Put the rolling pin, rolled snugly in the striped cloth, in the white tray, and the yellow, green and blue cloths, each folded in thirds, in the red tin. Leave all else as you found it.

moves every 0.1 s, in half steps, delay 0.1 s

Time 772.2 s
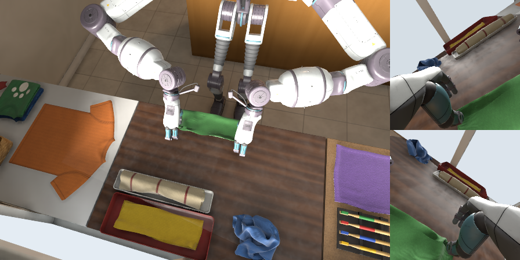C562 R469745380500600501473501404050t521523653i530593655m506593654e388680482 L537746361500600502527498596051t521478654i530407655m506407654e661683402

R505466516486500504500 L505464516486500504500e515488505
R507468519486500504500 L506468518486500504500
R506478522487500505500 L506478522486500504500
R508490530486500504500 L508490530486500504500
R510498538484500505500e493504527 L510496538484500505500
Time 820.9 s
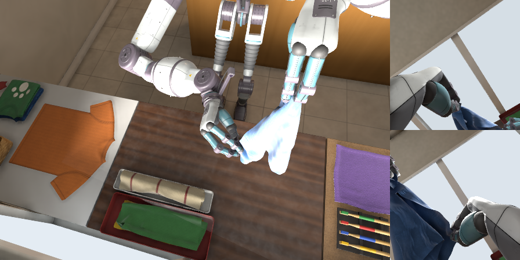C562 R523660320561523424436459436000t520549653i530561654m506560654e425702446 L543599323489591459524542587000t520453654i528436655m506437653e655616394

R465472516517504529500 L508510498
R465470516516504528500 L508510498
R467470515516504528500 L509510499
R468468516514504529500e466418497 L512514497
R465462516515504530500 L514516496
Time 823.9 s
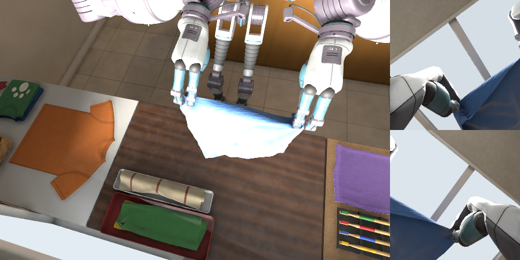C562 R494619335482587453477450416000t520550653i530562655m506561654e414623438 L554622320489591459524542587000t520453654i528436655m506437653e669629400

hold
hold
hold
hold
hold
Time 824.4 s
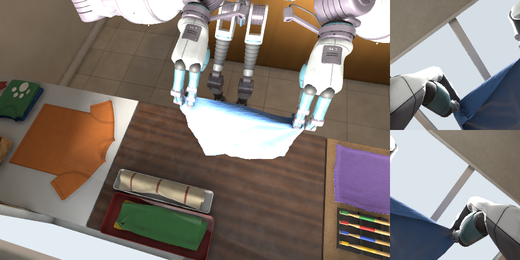C562 R494619335482587453477450416000t520550653i530562655m506561654e414623438 L554622320489591459524542587000t520453654i528436655m506437653e669629400

hold
hold
hold
hold
hold
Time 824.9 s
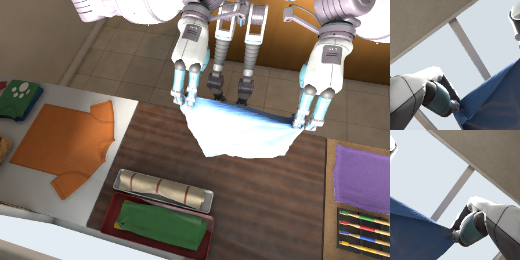C562 R494619335482587453477450416000t520550653i530562655m506561654e414623438 L554622320489591459524542587000t520453654i528436655m506437653e669629400

hold
hold
hold
hold
hold
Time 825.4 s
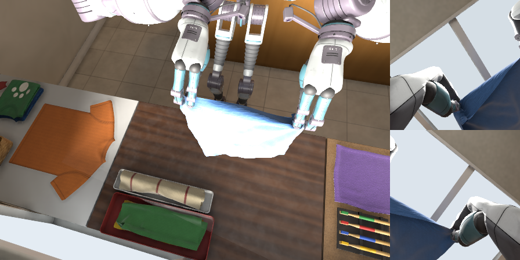C562 R494619335482587453477450416000t520550653i530562655m506561654e414623438 L554622320489591459524542587000t520453654i528436655m506437653e669629400

hold
R502494499 L500508500504498507500
R506488499498502501500 L500518500507498517500
R508482498 L500526500509498523500
R511480498 L500530500509498527500
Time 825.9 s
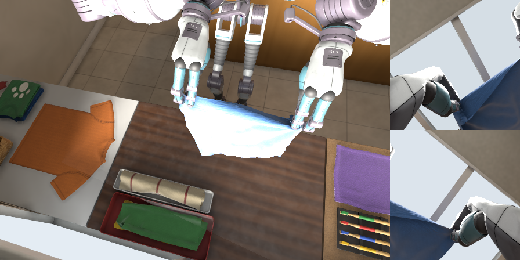C562 R494617335481586453477449417000t520550653i530562655m506561654e415622437 L554625320481591463520541589000t520453654i528436655m506437653e671631401

R510476497498500504500 L498532501511496531500e523524517
R508476498 L498536501512496532500
R509474499498502504500 L497536502512496532500
R511474498497502502500 L496540500513498534500
R512474497 L496540500513498534500
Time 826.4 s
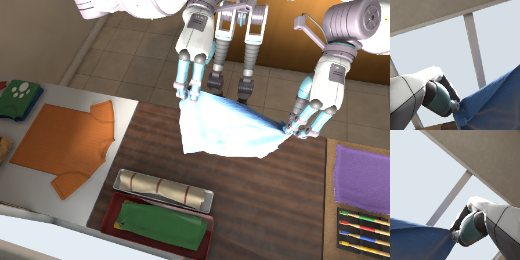C562 R497611334479585451477447418000t520550653i530562655m506561654e418618435 L552633321458586471506535594000t520453654i528436655m506436653e677639406

R511476496498500504500 L496540500513496534500
R510476497e512476497 L492536502512496532500
R511478498498502504500e514478496 L487534505512496532500e516526516
R511478498 L481536507513496534500e512522514
R512478497498502504500 L476532507513496534500
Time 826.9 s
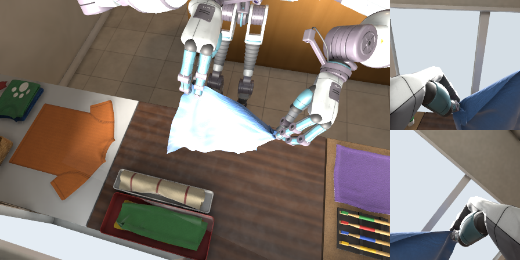C562 R499606333477583450478445419000t520550653i530562655m506561654e421615434 L549641321437575478496525597000t520453654i528436655m506436653e680646409

R511480496 L468542509514498536500
R513480495499502503500 L462538510514498536500
R514478496499502503500 L459538510514496536500
R515480498498502504500 L458536511513496534500
R512482497498502504500 L460534511511496531500
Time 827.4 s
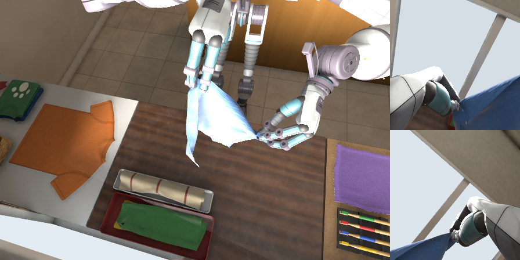C562 R502600332474582449478444420000t520550653i530562655m506561654e425611432 L540650324418555483487510599000t520453654i528436655m506436653e681653410

R510484497 L463528512510496529500
R508486498499500503500 L468524509509498523500
R506490499 L476520507507498517500e494520497
R504494500 L489510504503500510500
L497504502
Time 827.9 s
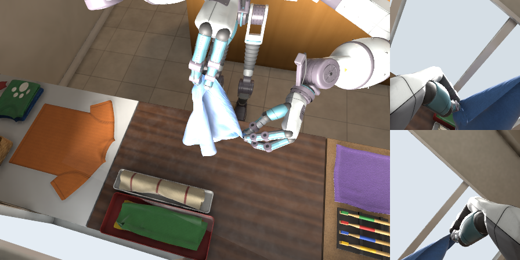C562 R505597332472581449478443421000t520550653i530562655m506561654e428608431 L531655326409538485484500599000t520453654i528436655m506436653e678662409

hold
hold
hold
hold
hold
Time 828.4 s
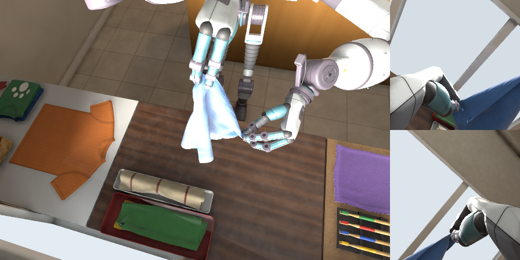C562 R505597332472581449478443421000t520550653i530562655m506561654e428608430 L531655326408538485484500599000t520453654i528436655m506436653e678662409

hold
hold
Lt504470488i500521491m500505498
Lt503484493i501508496m500496499
L500502500t501507499i499488500m499485501
